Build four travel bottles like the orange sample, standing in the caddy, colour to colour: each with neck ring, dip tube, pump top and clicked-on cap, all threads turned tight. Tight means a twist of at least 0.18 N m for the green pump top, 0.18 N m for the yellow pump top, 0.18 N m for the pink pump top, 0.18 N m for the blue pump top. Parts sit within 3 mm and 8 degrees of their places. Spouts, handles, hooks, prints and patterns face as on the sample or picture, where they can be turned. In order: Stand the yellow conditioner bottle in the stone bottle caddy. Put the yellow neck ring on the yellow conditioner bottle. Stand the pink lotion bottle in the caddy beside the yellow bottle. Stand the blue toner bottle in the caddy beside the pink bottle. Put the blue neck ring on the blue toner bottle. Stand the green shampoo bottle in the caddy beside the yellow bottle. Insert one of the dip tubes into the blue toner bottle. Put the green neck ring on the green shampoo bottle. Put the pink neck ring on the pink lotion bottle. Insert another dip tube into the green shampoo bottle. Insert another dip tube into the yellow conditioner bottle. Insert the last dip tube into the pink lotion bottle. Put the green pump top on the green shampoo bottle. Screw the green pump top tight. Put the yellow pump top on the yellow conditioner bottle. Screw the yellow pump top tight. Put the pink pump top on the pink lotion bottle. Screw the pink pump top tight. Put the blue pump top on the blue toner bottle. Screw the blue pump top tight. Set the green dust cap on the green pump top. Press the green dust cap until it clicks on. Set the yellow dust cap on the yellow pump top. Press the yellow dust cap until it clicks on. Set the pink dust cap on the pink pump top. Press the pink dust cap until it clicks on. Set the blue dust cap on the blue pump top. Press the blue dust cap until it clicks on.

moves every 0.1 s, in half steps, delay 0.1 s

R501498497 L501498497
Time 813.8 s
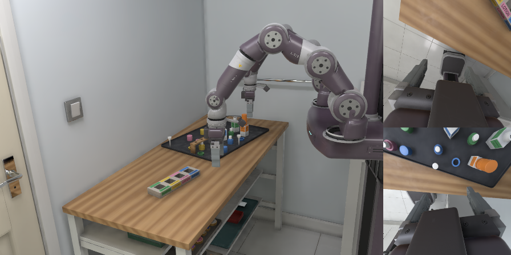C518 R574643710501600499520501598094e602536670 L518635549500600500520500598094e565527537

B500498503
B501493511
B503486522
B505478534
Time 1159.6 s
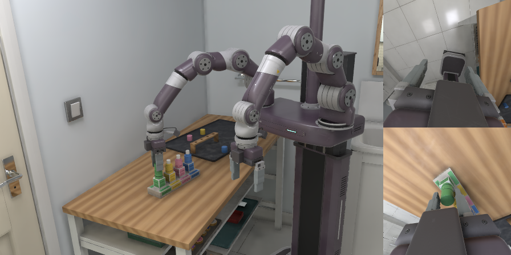C518 R459658584499600500458500591039e508554607 L537635501500600500442500582094e579529528

R504466501
R504470501
R503480501
R501490502
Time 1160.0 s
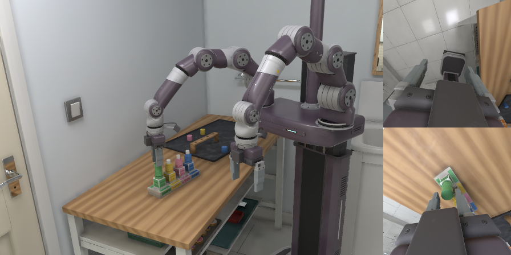C518 R460652584499600500458500591039e510550607 L537635501500600500442500582094e579529528

hold
hold
R502498499500500500475
hold
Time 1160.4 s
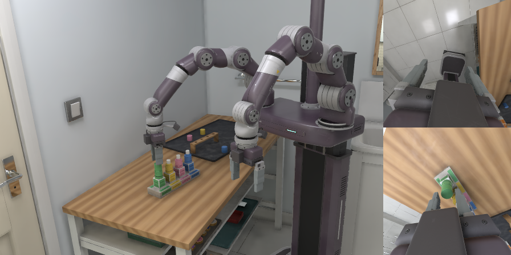C518 R459651585499600500458500591039e510550607 L537635501500600500442500582094e579529528

hold
R503498501
hold
R503504501
R503510501
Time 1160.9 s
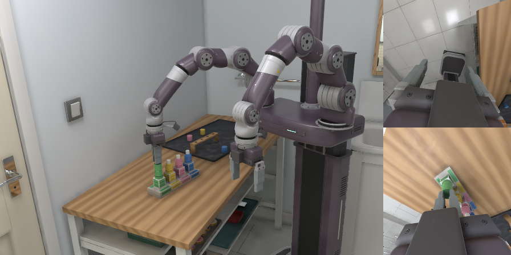C518 R459651584499600500458500591014e510550607 L537635501500600500442500582094e579529528

R503514501
R503516501
R503522501
R503528501
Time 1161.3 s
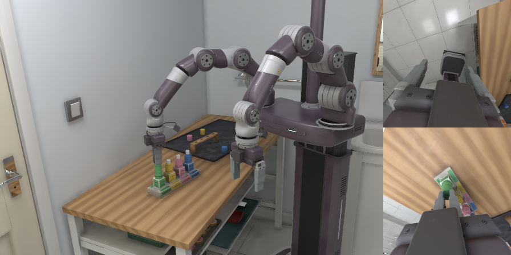C518 R460652584499600500458500591014e509551607 L538635501499600500442500582094e579529528

R503528501
hold
hold
R503512501
R504498505
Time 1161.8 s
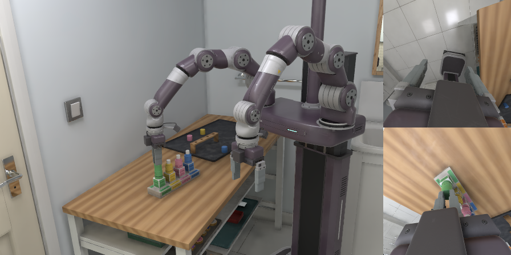C518 R460653585499600500458500591014e509552607 L538635501499600500442500582094e579529528

R509480520499504498500
R517464545500510500500
R527466582501520502500
R534480609500528500535
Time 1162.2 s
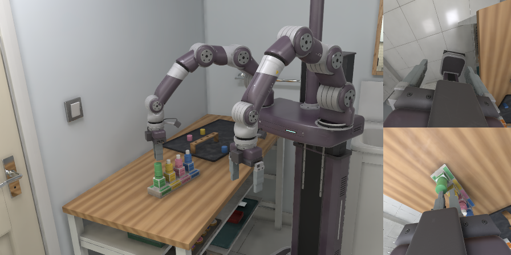C518 R461648591499600500463500593014e511546610 L537635501500600500442500582094e579529528

R535492619500530500500
R535498621500530500500
R535502621501532497500
R535504621501532497500
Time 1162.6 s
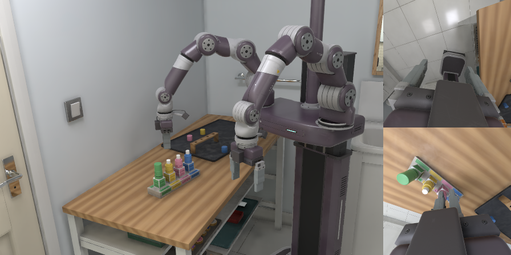C518 R469647616499600499484501599014e514538623 L537635501500600500442500582094e579529528

R538506622502530499500
R538506622502530499500
R536508623502530499500
R535510621502530499500
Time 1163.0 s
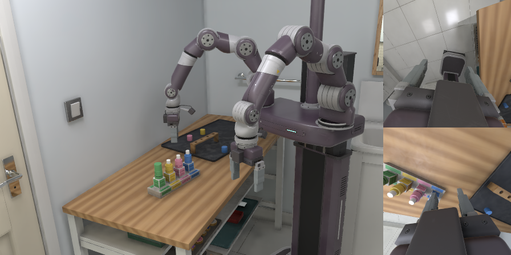C518 R477649644500600499510501600049e518534641 L537635501500600500442500582094e579529528

R535510621502530499500
R537510620502530499500
R538512622502532499500
R536512623502532499500
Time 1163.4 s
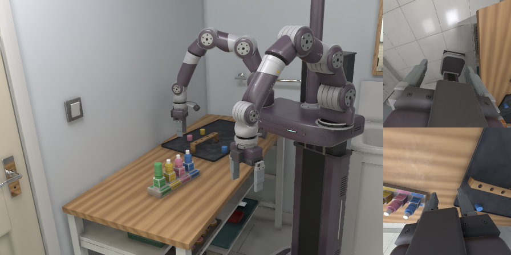C518 R484651666500600499529501596049e520535652 L537635501500600500442500582094e579529528

R535512621502530499500
R537514620504530499500
R538514622504530499500
R536516623503530501500
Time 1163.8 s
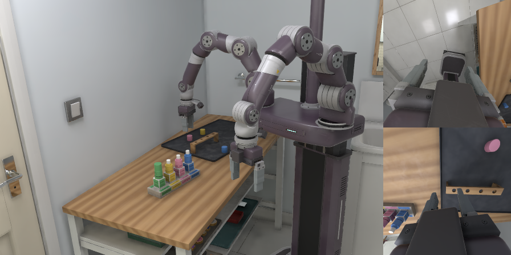C518 R492654695500600499552501586049e525540671 L537635501500600500442500582094e579529528

R535516621503530501500
R537518620502532499500
R537520620502532499500
R537522620502530499500
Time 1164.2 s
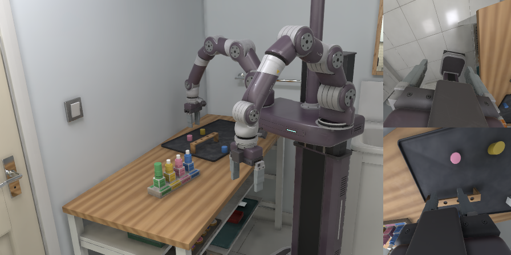C518 R498658717500600499568501574049e528546682 L537635501500600500442500582094e579529528

R535524619502530499500
R534526617502528499500
R533528607504526501500
R530528591504524501500
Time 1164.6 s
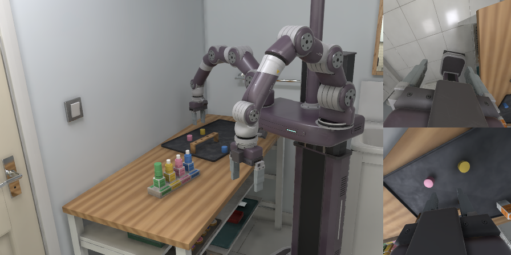C518 R506665744500600499583501556049e534562699 L537635501500600500442500582094e579529528

R523528570502518499500
R517528551502512499500
R510524530503508501500
R504516513
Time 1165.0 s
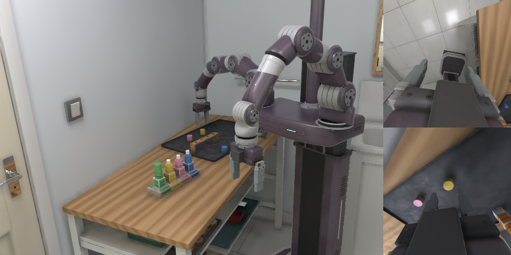C518 R510670755500600499588500548049e536572704 L537635501500600500442500582094e579529528

R501508504
hold
hold
hold
hold
